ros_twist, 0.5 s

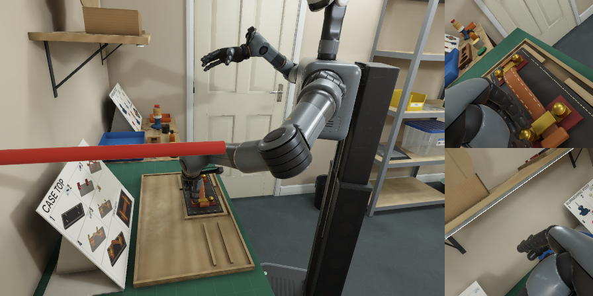R 461 -119 1330, 35 85 -40, 91 -40 -5, 96, tips 17 -13 122, 29 106 123, 6 107 125, -18 107 121. L 455 189 877, -1 2 -100, -36 93 3, 13, tips 17 -32 123, 25 -62 124, 6 -62 125, -13 -40 66. Base. Camera 218 1036 1440, 15 -91 -38, -98 -19 5

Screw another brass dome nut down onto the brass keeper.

right_twist: {linear: {x: 0.000, y: 0.000, z: 0.000}, angular: {x: 0.00, y: 0.00, z: 0.00}}
right_gripper: {position: 0.096}
right_thumb: {thumb_x: 0.000, thumb_y: 0.000, thumb_z: 0.000}
right_index: {index_x: 0.000, index_y: 0.000, index_z: 0.000}
right_middle: {middle_x: 0.000, middle_y: 0.000, middle_z: 0.000}
right_ring: {ring_x: 0.000, ring_y: 0.000, ring_z: 0.000}
left_twist: {linear: {x: -0.004, y: -0.006, z: 0.000}, angular: {x: 0.00, y: 0.00, z: 1.35}}
left_gripper: {position: 0.013}
left_thumb: {thumb_x: 0.000, thumb_y: 0.000, thumb_z: 0.000}
left_index: {index_x: 0.000, index_y: 0.000, index_z: 0.000}
left_middle: {middle_x: 0.000, middle_y: 0.000, middle_z: 0.000}
left_ring: {ring_x: 0.000, ring_y: 0.000, ring_z: 0.000}
cmd_vel: {linear: {x: 0.000, y: 0.000}, angular: {z: 0.000}}
